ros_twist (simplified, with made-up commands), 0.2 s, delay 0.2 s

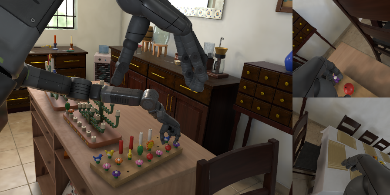R 440 -321 534, 0 0 -100, 100 0 0, 96, tips 15 -12 123, 21 106 124, 4 106 125, -13 107 122, -28 104 102. L 673 277 80, 0 0 -100, -100 -8 0, 23, tips 15 -20 124, 15 -74 125, 6 -44 74, -10 -41 66, -21 -40 60. Base. Camera 352 -688 637, 19 92 -34, 98 -17 8

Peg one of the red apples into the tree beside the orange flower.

right_twist: {linear: {x: 0.000, y: 0.000, z: 0.000}, angular: {x: 0.00, y: 0.00, z: 0.00}}
right_gripper: {position: 0.096}
right_thumb: {thumb_x: 0.000, thumb_y: 0.000, thumb_z: 0.000}
right_index: {index_x: 0.000, index_y: 0.000, index_z: 0.000}
right_middle: {middle_x: 0.000, middle_y: 0.000, middle_z: 0.000}
right_ring: {ring_x: 0.000, ring_y: 0.000, ring_z: 0.000}
right_little: {little_x: 0.000, little_y: 0.000, little_z: 0.000}
left_twist: {linear: {x: 0.002, y: 0.001, z: -0.045}, angular: {x: 0.00, y: 0.00, z: 0.00}}
left_gripper: {position: 0.022}
left_thumb: {thumb_x: 0.000, thumb_y: -0.010, thumb_z: 0.000}
left_index: {index_x: 0.000, index_y: 0.011, index_z: 0.000}
left_middle: {middle_x: 0.000, middle_y: 0.000, middle_z: 0.000}
left_ring: {ring_x: 0.000, ring_y: 0.000, ring_z: 0.000}
left_little: {little_x: 0.000, little_y: 0.000, little_z: 0.000}
cmd_vel: {linear: {x: 0.000, y: 0.000}, angular: {z: 0.00}}
